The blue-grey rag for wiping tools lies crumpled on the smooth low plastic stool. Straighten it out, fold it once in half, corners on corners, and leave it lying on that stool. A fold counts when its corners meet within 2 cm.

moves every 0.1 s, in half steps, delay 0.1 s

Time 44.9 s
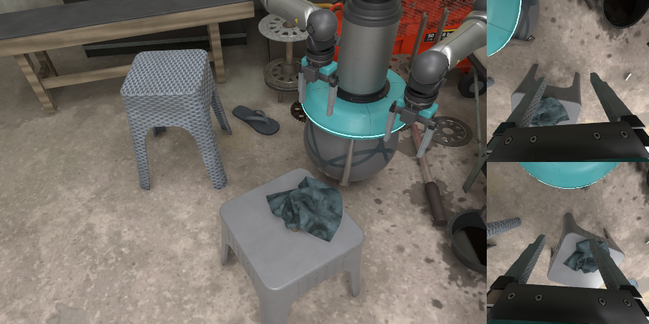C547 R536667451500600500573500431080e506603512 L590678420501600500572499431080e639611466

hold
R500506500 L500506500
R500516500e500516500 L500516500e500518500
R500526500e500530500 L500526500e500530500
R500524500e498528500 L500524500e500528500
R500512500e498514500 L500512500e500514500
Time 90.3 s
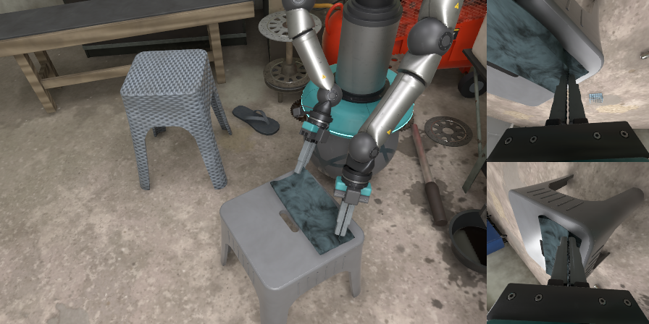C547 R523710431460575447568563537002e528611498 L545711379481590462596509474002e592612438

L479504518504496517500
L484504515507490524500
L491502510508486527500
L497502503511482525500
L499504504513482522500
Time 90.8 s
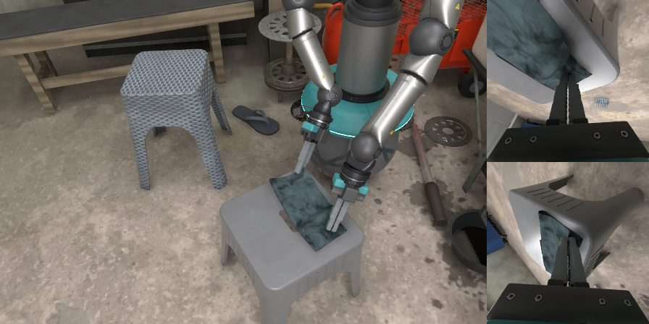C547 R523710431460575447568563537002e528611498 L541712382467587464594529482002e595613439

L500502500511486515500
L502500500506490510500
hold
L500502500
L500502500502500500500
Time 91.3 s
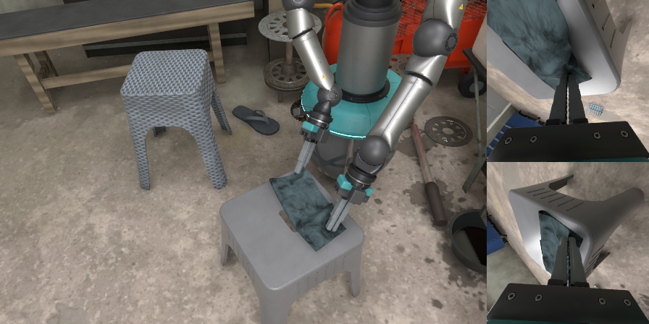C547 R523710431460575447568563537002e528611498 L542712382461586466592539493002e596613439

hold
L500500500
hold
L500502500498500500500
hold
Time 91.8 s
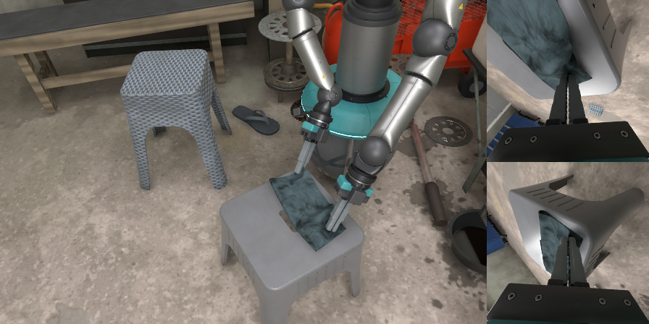C547 R523710431460575447568563537002e528611498 L541712382461586467592539493002e596613439

L507504496496498499500
L513504489496498499500
L518502486496498499500
L523502483495498497500
L517498490495502488500
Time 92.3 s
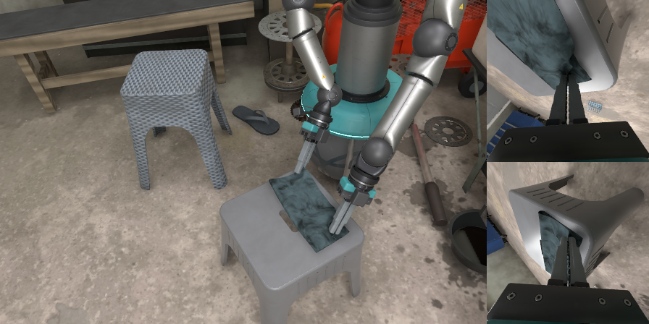C547 R523710431460575447568563537002e528611498 L544712379462585463592538493002e596613438

L507488496493506478500
L504482499493510470500
L507482497493512468500
L507486496494512472500
L503492497497508479500
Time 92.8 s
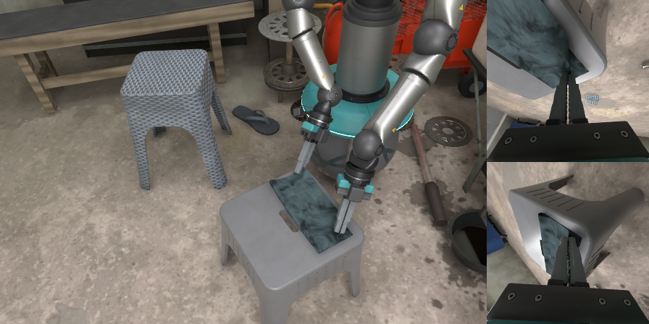C547 R523710431460575447568563537002e528611498 L546709379480590460597514483002e596614440

L502498499499504487500
hold
hold
hold
L504500499499502498500
L509498496497502493500
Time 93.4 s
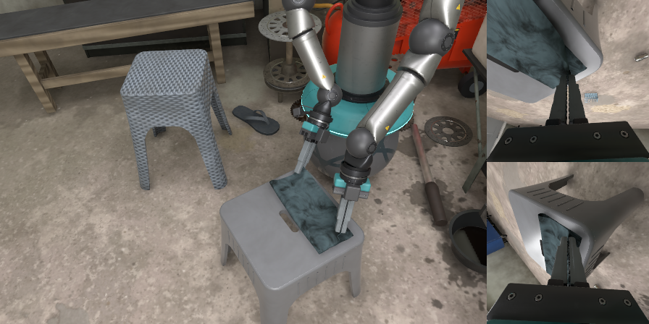C547 R523710431460575447568563537002e528611498 L547708378485590460598508480002e595614440

L514500493497504487500
L514502491496508483500
L507508496495508486500
L498510500495506495500
L489508502495506503500
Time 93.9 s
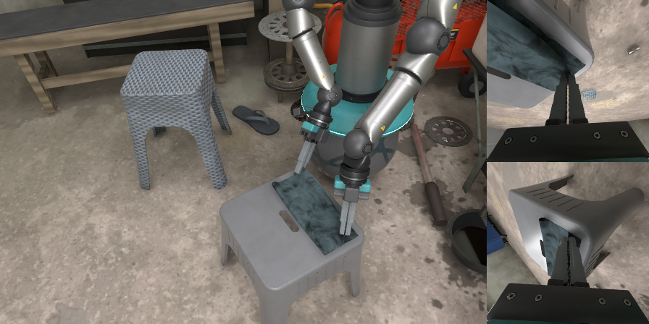C547 R523710431461575447568563537002e528611498 L549710377491590457597497475002e591612439

L485508505497508505500
L489512504500506510500
L494512501501502515500
L500510500501500515500
L500508500502500511500
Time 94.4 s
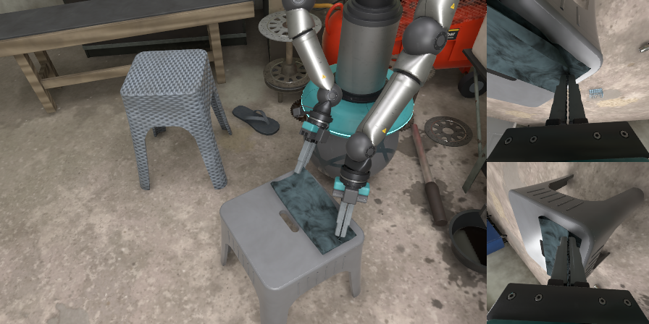C547 R523710431460575447568563537002e528611498 L547712378481588457596507472002e591612439

L502506500
hold
hold
L504504501497504495500
L503504503494508490500
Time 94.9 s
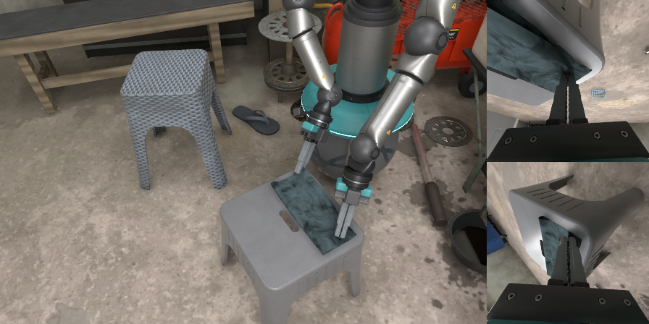C547 R523710431460575447568563537002e528611498 L547713377479588456595508471002e591612439

L503504503493510488500
L506502501492510490511
L510504500496508493500
L513502499499504498517
L513502497500500498500
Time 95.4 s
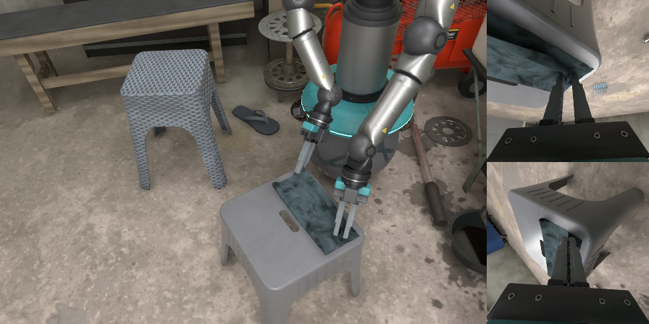C547 R523710431461575447568563537002e528611498 L548713377481587453593500463022e592613440

L514502495
L509502496
L507502497
R500500502
hold
hold
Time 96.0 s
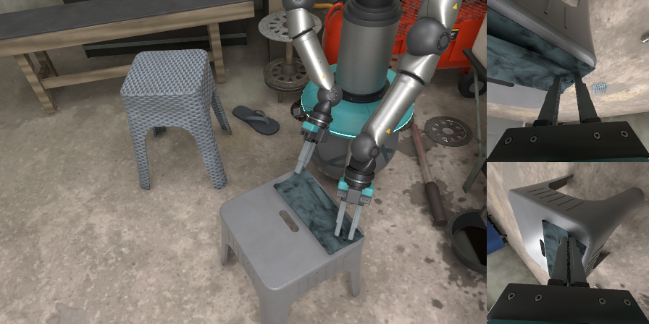C547 R524710431461575447568563537002e528611498 L549713377482587454593500463023e592613439

hold
L506494499
R500498500 L508484502e541510501
R500488498 L507464504500500502500
R497474497501498502500 L506446510498504501503
R492444492505496505500 L509438512495510505500
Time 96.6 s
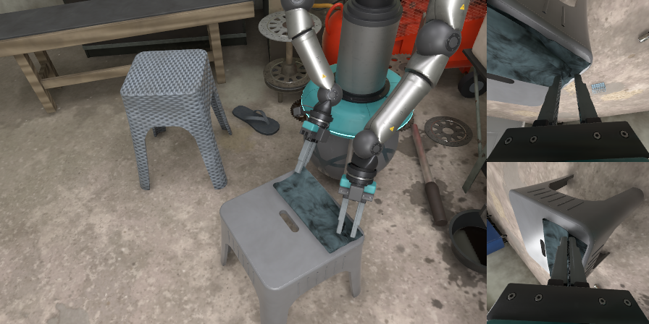C547 R523709431460575447568563537002e524610498 L551707378481586453593500463023e605615441

R486414489508494508500e417456485 L509440512491516510503
R481398485510490509500e415442478 L509446512491522512500
R477394482514488511500 L507450514489524514500
R474394479514488511500 L503452515489524514500
R472394479515488514500 L500452518489524514504
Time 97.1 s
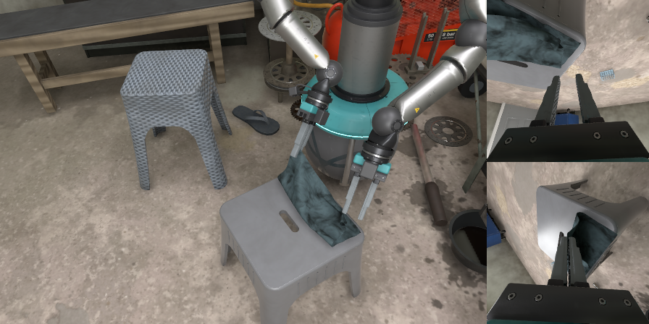C547 R519684427458576450560564548002e504596494 L553693381465580451585505448028e626614442

R464396477517486516500e455428473 L493450523488526516500
R461400474517486516500e461424472 L488454526488526516500
R455400475517486516500e465422475 L482456531489526514500
R455402475519484517500 L478456534488526516504
R455402475521482517500 L473458537486526515500
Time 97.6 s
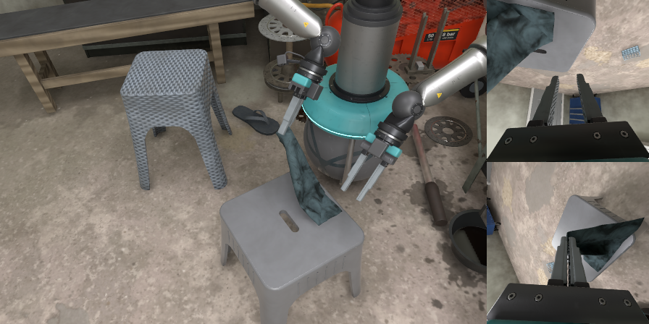C547 R509657421454577456544563565002e493576488 L550680388444569454569508428035e639609442

R454400477522482520500 L470460542486528515500
R456398479522482520500 L466460548486530517500
R461398483522482520500e491420488 L463460551486530517500
R462400485522480522500e494418490 L456462557486530517500
R468406488522480520500 L448464562486530517500
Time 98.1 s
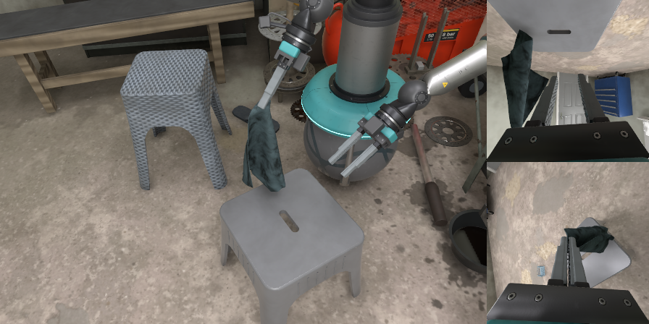C547 R497629416447576464521554582002e489554485 L541669401424554464546506412036e643607444

R471418491521484517500 L448470562488528516500
R475428492519486517500 L451474558489526514500
R481444493515488514500 L458480548491520512500
R484456496512490511500 L466484539494516509500
R490472498508492508500 L477490527494512507500
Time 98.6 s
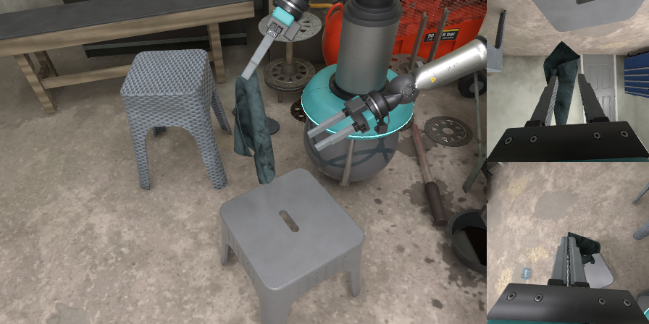C547 R491610414441574468502540591002e489542484 L528662416411540478525502403036e640609444

R494482499505496505500 L486494515
L494498509500502502500
R498496500 L497498503
R500500498500498500500
hold
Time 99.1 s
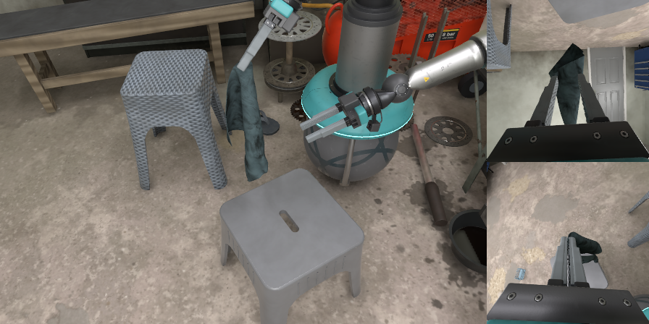C547 R489607414439573469498537593002e490540484 L525661419409537481520500402036e639610445

R500500500
hold
hold
hold
hold
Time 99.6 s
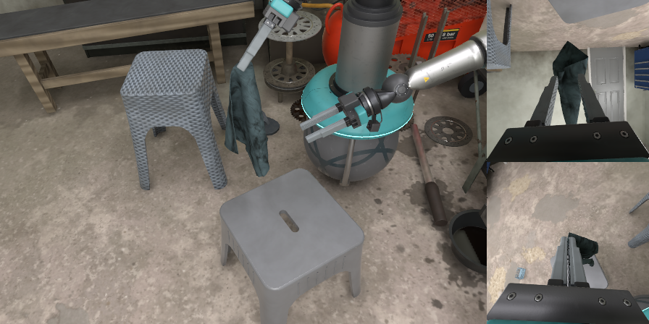C547 R489607414439573469497538593002e489540484 L525661419409537481520500402036e639610445

hold
hold
hold
hold
hold
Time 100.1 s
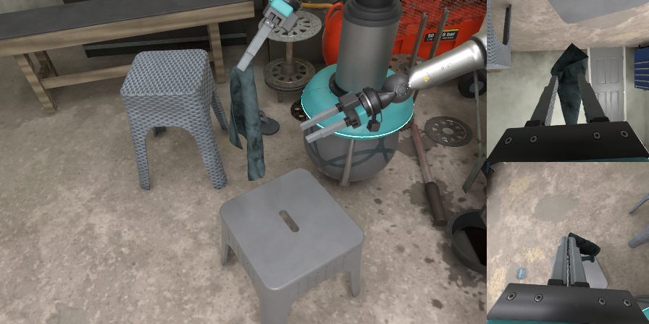C547 R489607414439573469498538593002e489540484 L525661419409537481520500402036e639610445

hold
hold
hold
hold
hold
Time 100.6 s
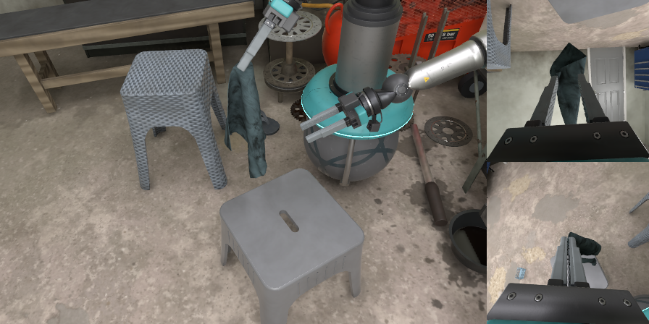C547 R489607414439573469498538593002e489540484 L525661419409537481520500402036e639610445

hold
hold
hold
hold
hold
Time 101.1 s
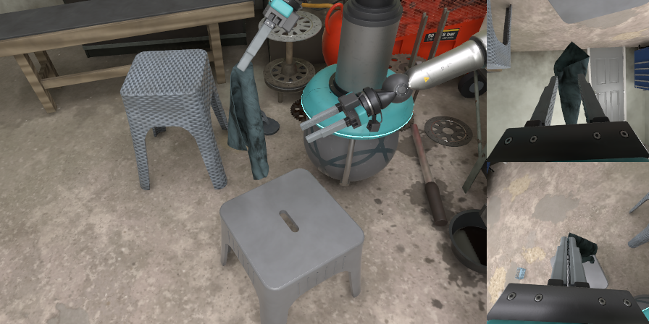C547 R489607414439573469497538593002e489540484 L525661419409537481520500402036e639610445

hold
hold
hold
hold
hold
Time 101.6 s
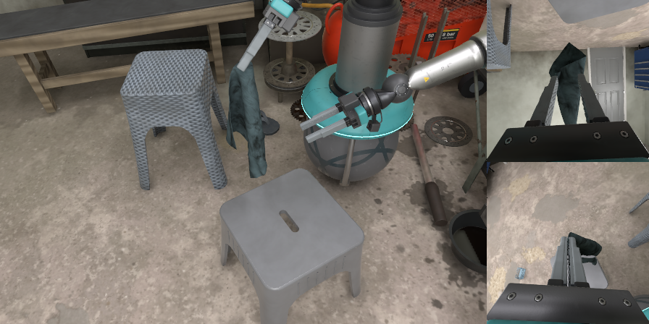C547 R489607414439573469497538593002e489540484 L525661419409537481520500402036e639610445

hold
hold
hold
hold
hold
